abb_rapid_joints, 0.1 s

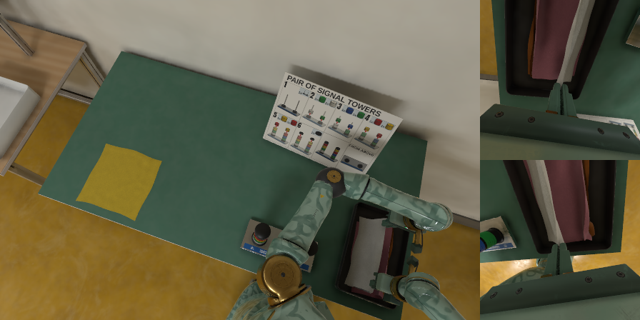R joints 120 3 -107 102 134 -74 67, 375 74 928, -13 14 -98, 69 -70 -19, 2. L joints 95 35 -80 90 139 -138 -29, 523 213 927, -14 15 -98, -68 71 20, 2. Torso joints 252. Base. Camera 2 281 2005, 16 32 -94, 89 -45 0
T_ROB_R: MoveAbsJ [119.6,3.1,-107.2,102.2,133.6,-74.2,67.2], vmax, fine, tool0;
T_ROB_R: g_MoveTo 2.3;
T_ROB_L: MoveAbsJ [94.7,35.2,-79.8,90.2,138.8,-138.0,-29.0], vmax, fine, tool0;
T_ROB_L: g_MoveTo 2.5;
Set_torso [251.9];
Set_base [0.0,0.0,0.0];

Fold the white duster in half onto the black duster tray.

T_ROB_R: MoveAbsJ [119.0,3.9,-107.1,102.5,133.0,-73.7,66.6], vmax, fine, tool0;
T_ROB_R: g_MoveTo 3.6;
T_ROB_L: MoveAbsJ [94.7,34.4,-80.1,88.9,139.0,-138.3,-29.2], vmax, fine, tool0;
T_ROB_L: g_MoveTo 4.2;
Set_base [0.1,-0.1,0.0];
